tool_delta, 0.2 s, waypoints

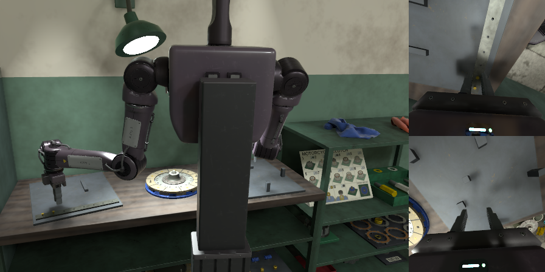R 233 562 1493, 0 100 0, 100 0 -5, 45. L -554 621 1153, 0 100 1, 60 0 -80, 19. Base. Camera 689, 1 29 96, 100 -3 0

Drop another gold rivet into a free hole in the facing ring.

R500500500500500500500 L477502509500499500500 B500500500
